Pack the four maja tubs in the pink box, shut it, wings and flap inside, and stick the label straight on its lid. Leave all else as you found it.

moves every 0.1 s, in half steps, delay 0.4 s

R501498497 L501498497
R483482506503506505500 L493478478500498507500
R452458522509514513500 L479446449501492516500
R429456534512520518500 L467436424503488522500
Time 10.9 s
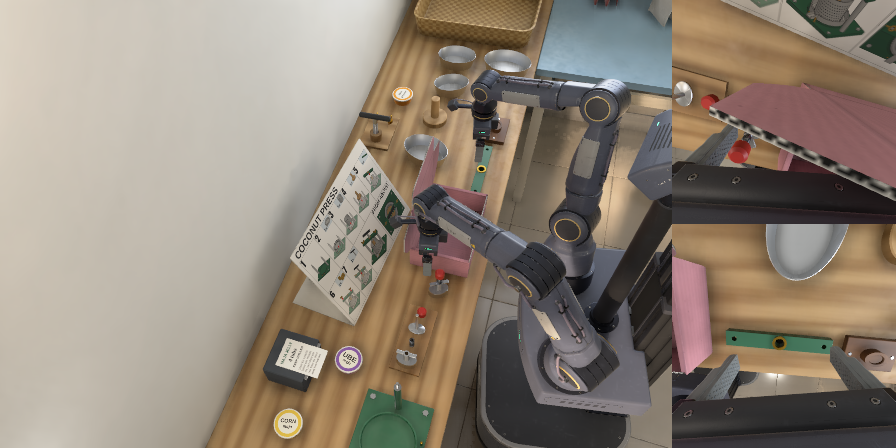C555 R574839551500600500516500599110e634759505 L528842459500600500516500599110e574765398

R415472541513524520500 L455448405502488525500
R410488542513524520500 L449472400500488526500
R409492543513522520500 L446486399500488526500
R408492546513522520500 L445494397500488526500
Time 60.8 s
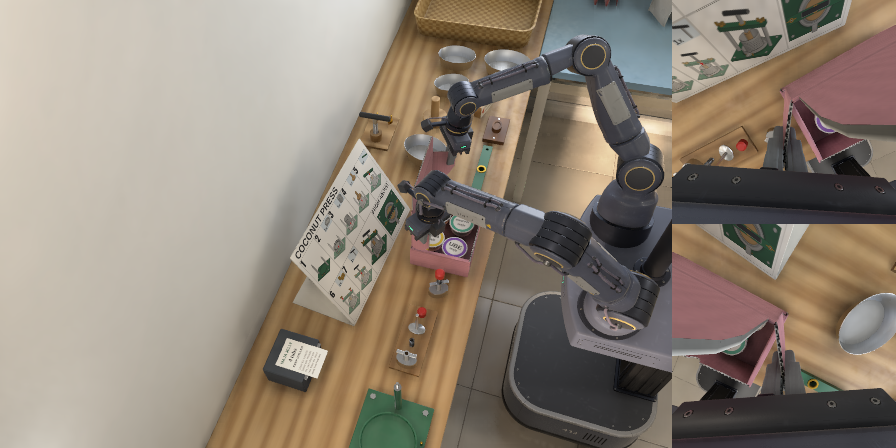C555 R549826524490599498487500599002e630750539 L526826462493599508574500567002e585746405

R499500481500538500500 L511500513501462502500
R499500481501538502500 L511500513501462504500
R503502484501532504500 L510502511502468506500
R506502487501520508500 L511504507505480509500
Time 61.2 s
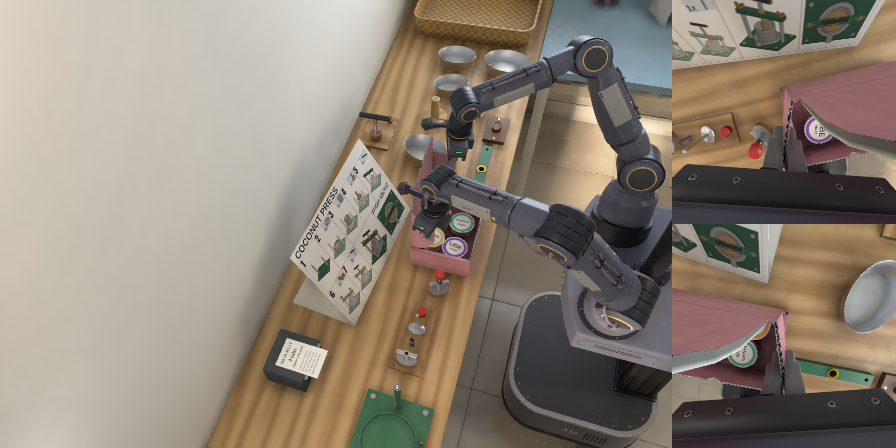C555 R549826521490600501512500599002e629749535 L528825464492600506555500584002e587744408

R510504492503510509500 L511504502504490511500
R512506493505504513500 L512506498505496513500
R513506495506502515500 L511508496506498515500
R513508495506500515500 L513508495506500517500
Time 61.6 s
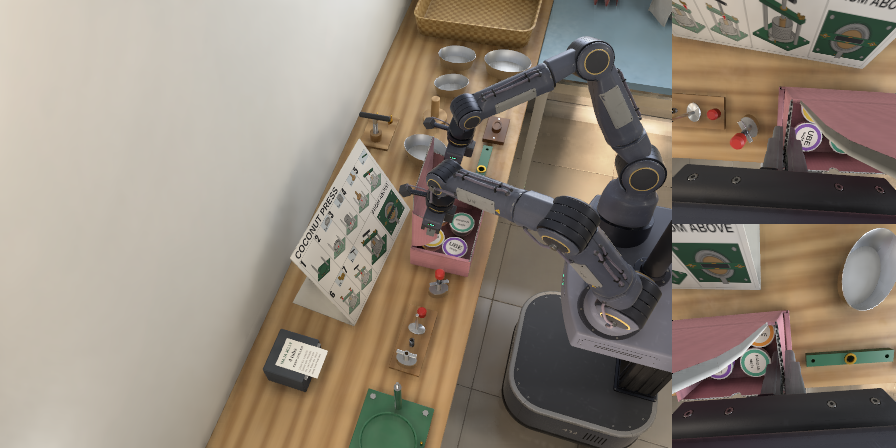C555 R549826517487599505538500593002e630747532 L530826467486599505531500595002e590743410

R512508493506500517500 L513510495506500517500
R512508493506500517500 L513510495507500519500
R512510493506500517500e522490501 L513510495506500517500
R515510494506500517500 L513512495506500517500
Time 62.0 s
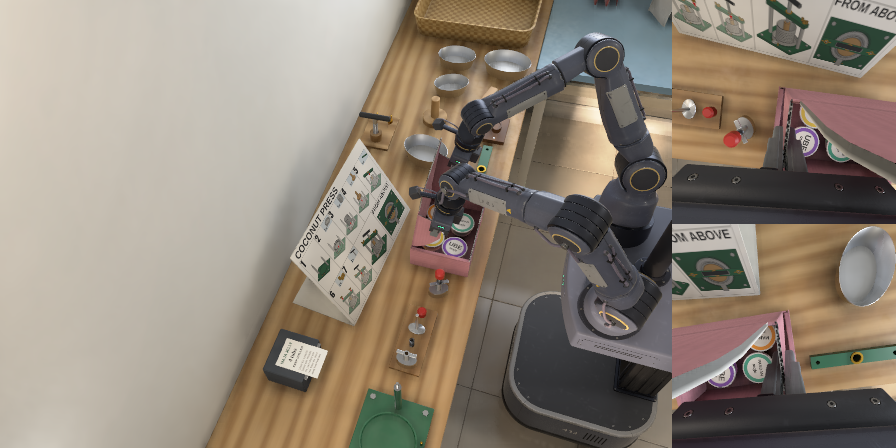C555 R551828516476597509539501592002e635743531 L533828466476597508529499596002e594740407

R513510495506500515500 L513512495506500517500
R513510495506500515500 L513512495506500517500
R511510496506500517500 L511512496506500517500
R511510496506500517500 L511512496506500517500
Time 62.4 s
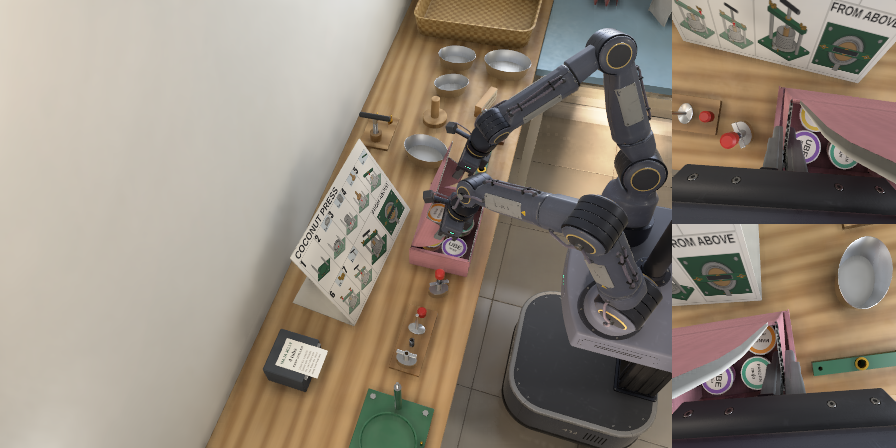C555 R553830516465593513539501592002e641741530 L535830465464593512529499596002e600737405

R511510496506500515500 L509512495506498517500
R511512496506500515500 L509512497506498517500
R509512495505500513500 L509512497506500515500
R509510495504500511500 L509512497505500513500
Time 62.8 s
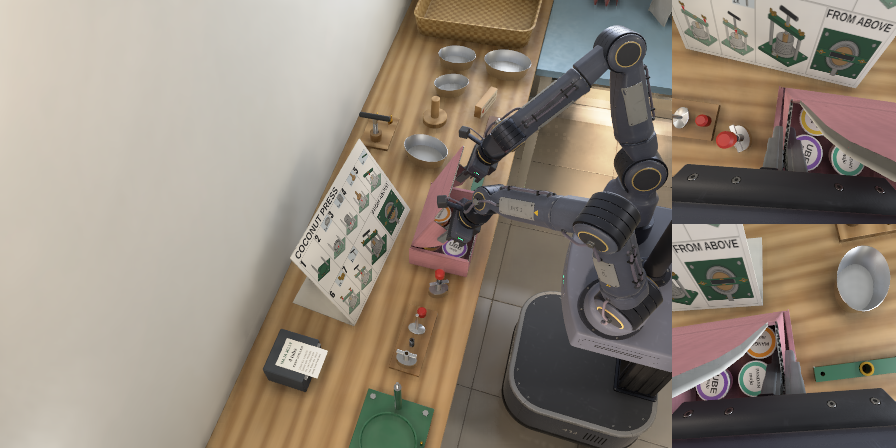C555 R555833515453586518539502592002e644738528 L537832465453586517530498595002e604735406

R507506495503500508500 L508508497503500509500
R505502496501500504500 L506504498502500506500
hold
hold
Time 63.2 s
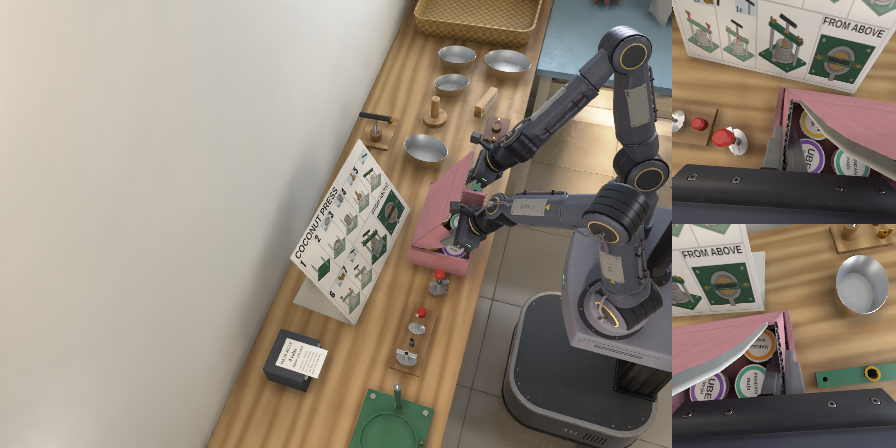C555 R557836514442579522538503592002e644737525 L538835464442579521530497595002e609733410

hold
R502498499500500500522
hold
hold
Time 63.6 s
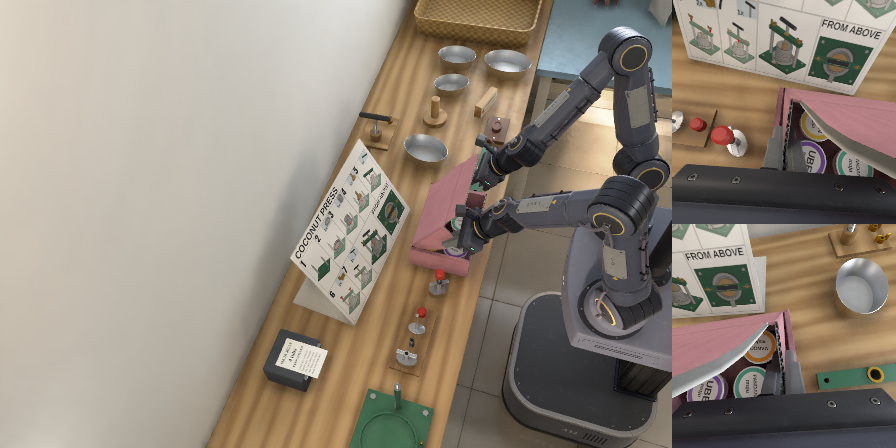C555 R557836514441578522538503592002e644737524 L539836464440577521530497595002e610733412

hold
hold
hold
R517498494
R541494483
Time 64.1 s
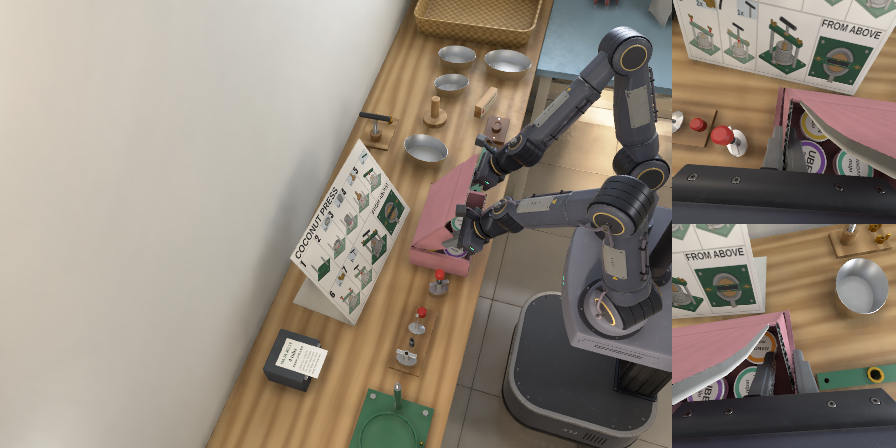C555 R557836514441578522538503592024e644737524 L539836464440577521530497595002e610733412

R556488477497500499500
R557488481495502498500
R545486494485502495500
R533484507474504493500
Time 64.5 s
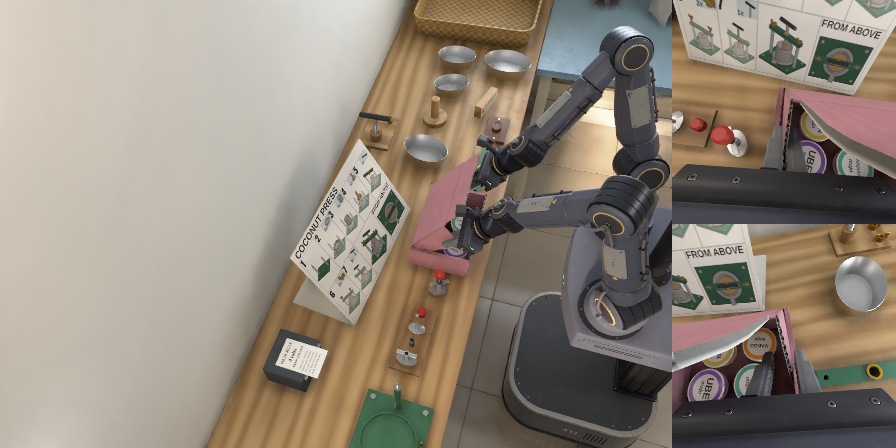C555 R561836512441578522538503592024e647736524 L539836464440577521530497595002e610733412

R521482518467506491500
R518480519462506490500
R516478520462506490500
R516476520462506490500
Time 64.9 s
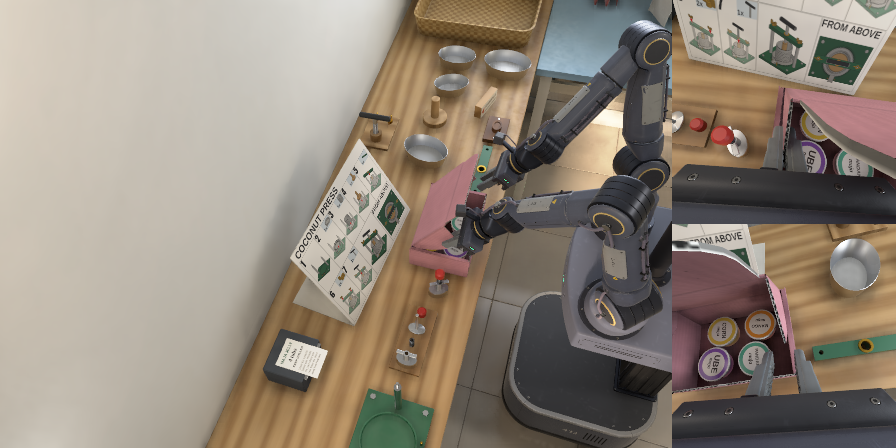C555 R571833511444582515540511591024e659734526 L539836464440577521530497595002e610733412

R513476517462506490500
R509476514464504490500
R506476511465504492500
R502478506463506492500
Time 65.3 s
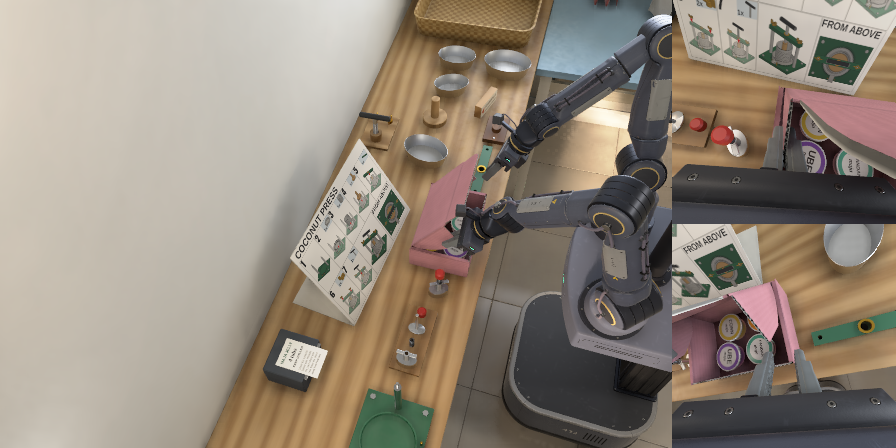C555 R574828516451587491547535581024e668735529 L539836464440577521530497595002e610733412

R499482503462506490500
R498482501462504490500
R498482501462504490500
R496480501465506492500
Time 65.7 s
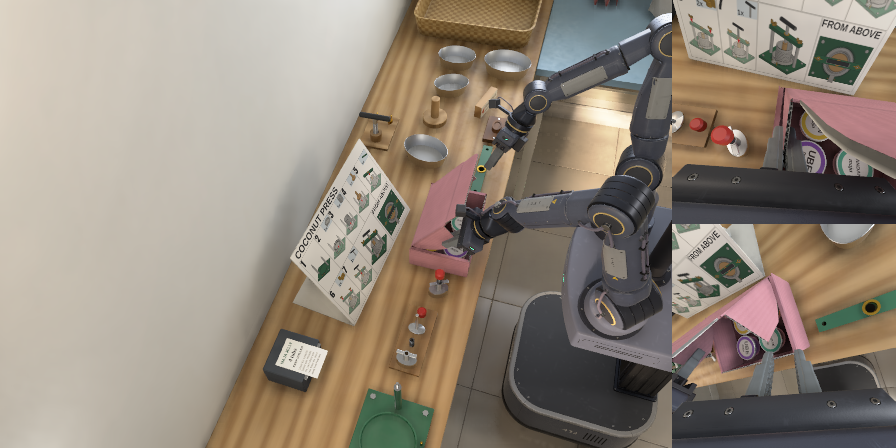C555 R575824518456585473552550569024e670736531 L539836464440577521530497595002e610733412

R494480500465506492500
R492480501462506490500
R491480499462506490500
R491478499464506490500
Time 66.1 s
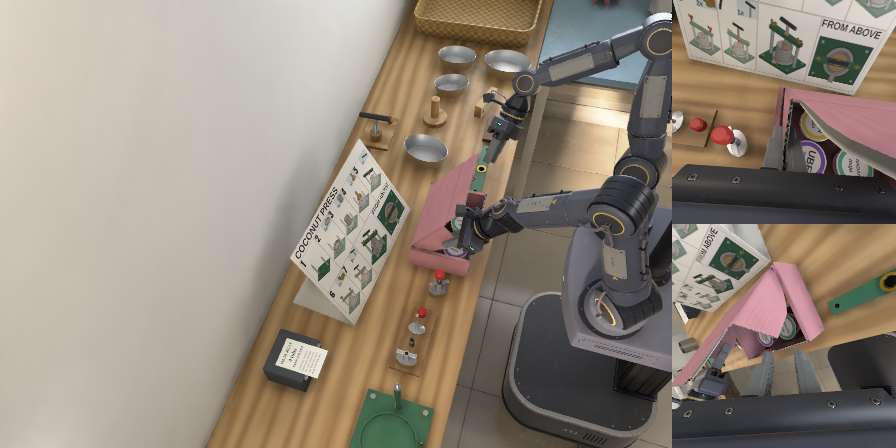C555 R574820519460578452559562552024e666737535 L539836464440577521530497595002e610733412

R492476501464506490500
R492476501463504492500
R492478501463506492500
R491478499462506490500
